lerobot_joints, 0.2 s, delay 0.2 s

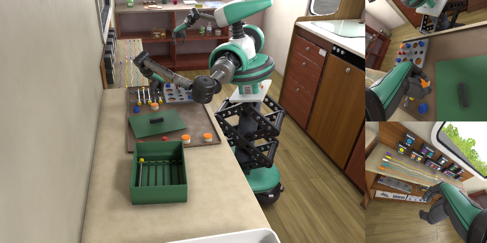R joints 106 66 -73 112 76 -77 37, 558 -233 179, 0 1 -100, 99 17 0, 30, tips 15 25 124, 24 69 125, 7 69 125, -10 40 66, -21 39 60. L joints -34 86 60 106 116 -103 -88, 378 419 109, 5 19 -98, 27 94 20, 5, tips 15 -32 124, 16 -61 126, 7 -44 74, -10 -40 66, -22 -39 59. Torso joints 153. Base. Camera -277 1524 779, 35 -77 -54, -91 -42 0
{"right_j1.pos": 106.1, "right_j2.pos": 66.1, "right_j3.pos": -72.9, "right_j4.pos": 112.1, "right_j5.pos": 76.1, "right_j6.pos": -76.9, "right_j7.pos": 36.7, "right_grip.pos": 31, "right_thumb_x.pos": 15.3, "right_thumb_y.pos": 24.7, "right_thumb_z.pos": 123.9, "right_index_x.pos": 23.9, "right_index_y.pos": 69.5, "right_index_z.pos": 125.4, "right_middle_x.pos": 6.6, "right_middle_y.pos": 69.0, "right_middle_z.pos": 125.0, "right_ring_x.pos": -10.0, "right_ring_y.pos": 39.8, "right_ring_z.pos": 66.4, "right_little_x.pos": -21.4, "right_little_y.pos": 38.8, "right_little_z.pos": 59.8, "left_j1.pos": -33.9, "left_j2.pos": 85.5, "left_j3.pos": 60.1, "left_j4.pos": 105.9, "left_j5.pos": 116.5, "left_j6.pos": -103.0, "left_j7.pos": -87.8, "left_grip.pos": 5, "left_thumb_x.pos": 14.8, "left_thumb_y.pos": -32.3, "left_thumb_z.pos": 124.5, "left_index_x.pos": 15.6, "left_index_y.pos": -60.7, "left_index_z.pos": 125.6, "left_middle_x.pos": 6.5, "left_middle_y.pos": -43.5, "left_middle_z.pos": 73.9, "left_ring_x.pos": -10.0, "left_ring_y.pos": -40.0, "left_ring_z.pos": 66.0, "left_little_x.pos": -21.7, "left_little_y.pos": -38.7, "left_little_z.pos": 59.5, "t1.pos": 153.1, "forward.pos": 0.0, "left.pos": 0.0, "turn_left.pos": 0.0}

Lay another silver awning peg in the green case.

{"right_j1.pos": 106.0, "right_j2.pos": 66.1, "right_j3.pos": -72.9, "right_j4.pos": 112.0, "right_j5.pos": 76.2, "right_j6.pos": -76.8, "right_j7.pos": 36.7, "right_grip.pos": 31, "right_thumb_x.pos": 15.4, "right_thumb_y.pos": 24.4, "right_thumb_z.pos": 124.0, "right_index_x.pos": 23.9, "right_index_y.pos": 69.4, "right_index_z.pos": 125.4, "right_middle_x.pos": 6.6, "right_middle_y.pos": 68.5, "right_middle_z.pos": 124.5, "right_ring_x.pos": -10.0, "right_ring_y.pos": 39.8, "right_ring_z.pos": 66.5, "right_little_x.pos": -21.2, "right_little_y.pos": 38.8, "right_little_z.pos": 59.8, "left_j1.pos": -40.0, "left_j2.pos": 106.4, "left_j3.pos": 53.6, "left_j4.pos": 99.2, "left_j5.pos": 131.3, "left_j6.pos": -98.4, "left_j7.pos": -108.2, "left_grip.pos": 5, "left_thumb_x.pos": 14.9, "left_thumb_y.pos": -32.3, "left_thumb_z.pos": 124.5, "left_index_x.pos": 15.5, "left_index_y.pos": -61.0, "left_index_z.pos": 125.7, "left_middle_x.pos": 6.5, "left_middle_y.pos": -43.5, "left_middle_z.pos": 73.9, "left_ring_x.pos": -10.0, "left_ring_y.pos": -40.1, "left_ring_z.pos": 65.8, "left_little_x.pos": -21.5, "left_little_y.pos": -38.7, "left_little_z.pos": 59.5, "t1.pos": 153.1, "forward.pos": -0.1, "left.pos": -0.1, "turn_left.pos": 0.0}
